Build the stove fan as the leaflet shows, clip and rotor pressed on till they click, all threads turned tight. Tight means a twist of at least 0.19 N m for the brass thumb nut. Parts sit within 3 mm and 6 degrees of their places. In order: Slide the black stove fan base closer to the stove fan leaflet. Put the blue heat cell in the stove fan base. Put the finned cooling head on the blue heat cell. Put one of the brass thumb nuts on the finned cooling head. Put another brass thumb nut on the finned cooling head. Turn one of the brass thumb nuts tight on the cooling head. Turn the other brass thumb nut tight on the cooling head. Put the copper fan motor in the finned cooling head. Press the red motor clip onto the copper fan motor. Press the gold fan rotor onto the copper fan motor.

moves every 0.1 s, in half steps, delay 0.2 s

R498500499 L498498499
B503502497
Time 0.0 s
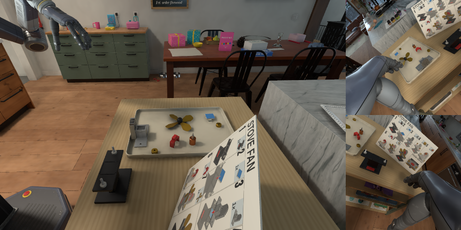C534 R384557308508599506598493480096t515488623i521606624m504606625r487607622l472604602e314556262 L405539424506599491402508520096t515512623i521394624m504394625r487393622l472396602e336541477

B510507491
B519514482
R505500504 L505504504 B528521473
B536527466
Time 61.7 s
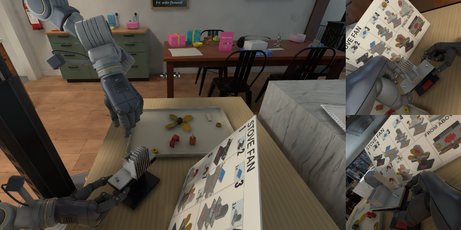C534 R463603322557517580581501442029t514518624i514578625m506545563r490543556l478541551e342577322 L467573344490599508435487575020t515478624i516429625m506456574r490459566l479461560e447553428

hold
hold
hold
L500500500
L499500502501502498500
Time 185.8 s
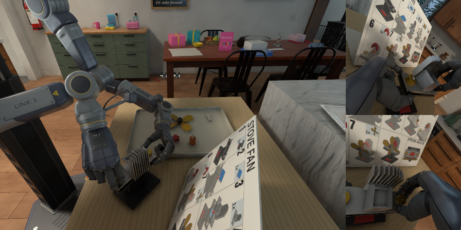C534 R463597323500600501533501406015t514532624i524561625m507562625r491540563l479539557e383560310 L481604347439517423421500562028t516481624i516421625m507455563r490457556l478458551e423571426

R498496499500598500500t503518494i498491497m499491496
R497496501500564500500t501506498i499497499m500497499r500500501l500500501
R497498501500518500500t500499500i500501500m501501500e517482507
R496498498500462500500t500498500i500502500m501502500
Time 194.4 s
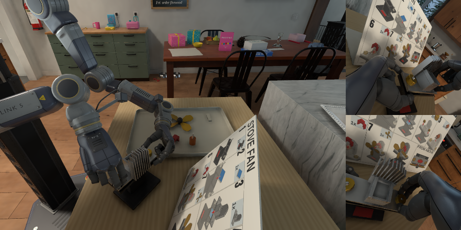C534 R463597323500600501544501410014t513534623i524563625m506562624r490540563l479539557e385560312 L481604347439517422421500562028t516481624i516421625m507455563r490457556l478458551e423571426

R498496499499608502500t507528487i497486495m500487494r500500497l500501498
R497496501499584502500t504515495i498493498m501493497r500500499l501500500
R497496501500544500500t499500500i501500500m501500500r500500501l500500501
R496496500500490500500t499499500i500501500m500502500
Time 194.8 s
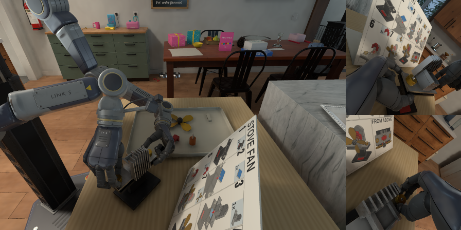C534 R464597323500600501474501403013t512534623i524563625m505561624r490540560l479540555e397554323 L481604347439517422421500561028t517481624i516421625m507455563r490457556l478458551e423571426

R496496498500436500500t500498500i500503500m499502500e465526460
R496498498500406500500t500498500m499503500r500500501
R494500500500398500500
R494500500500396500500i500499500e423534439
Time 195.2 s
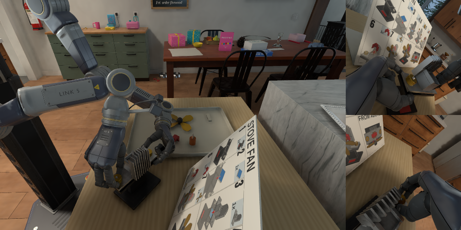C534 R464596323500600501487500401019t512531624i524566625m505564624r491540561l479540556e393556319 L481604347439517422421500561028t517481624i516421625m507455563r490457556l478458551e423571426

R496498500500396500500t500500499m500499500
R496498500501396498500t500498500i500499500m500499500r500500501l500500501e420520446
R496498500501396498500t501498500m501500500r500500502l500500502
R496498498498420499500i500501500
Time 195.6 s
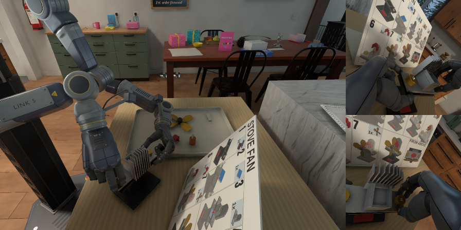C534 R463596323499600500563501422020t512530623i524565625m505565624r491540562l479540556e376563306 L481604347439517422421500561028t517481624i516421625m507455563r490457556l478458551e423571426

R498498499498462499500t502498500m501501500r500500502
Rl501500501
Rt501499501m500501501
Rr499501501l500500501
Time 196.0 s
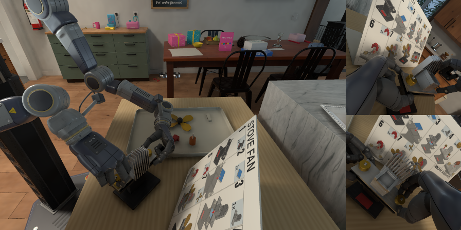C534 R463596323500600500591500459023t513528623i524566625m506565625r491540564l478540558e369564302 L481604347439517422421500562028t516481624i516421625m507455563r490457556l478458551e423571426

R498500499502500501500t501503501i499496501m500496501r499501502l500500501
R498500499502496501500t501505500
R498498499500518500500t501505500i500496500m501495500r500500501
R497498501500562500500t501510497i499496498m500496498r500500499e542496524 Lt503466489
